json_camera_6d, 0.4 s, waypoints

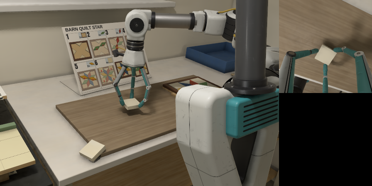R -31 31 1067, -7 91 41, 88 -13 45, 60, tips 0 -33 199, 33 18 199, -34 19 200. Base. Camera 1316, 7 -91 -41
{"arm": {"position": [-0.031, 0.031, 1.067], "rotation": [-0.467, -0.393, 0.792, 0.881, -0.132, 0.454], "gripper": 0.060, "thumb": [0.000, -0.033, 0.199], "index": [0.033, 0.018, 0.199], "middle": [-0.034, 0.019, 0.200]}, "base": [0.000, 0.000, 0.000]}

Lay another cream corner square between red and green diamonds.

{"arm": {"position": [0.121, 0.005, 1.131], "rotation": [-0.526, -0.362, 0.770, 0.847, -0.143, 0.511], "gripper": 0.046, "thumb": [0.000, -0.032, 0.199], "index": [0.028, 0.018, 0.198], "middle": [-0.029, 0.017, 0.199]}, "base": [0.000, 0.000, 0.000]}
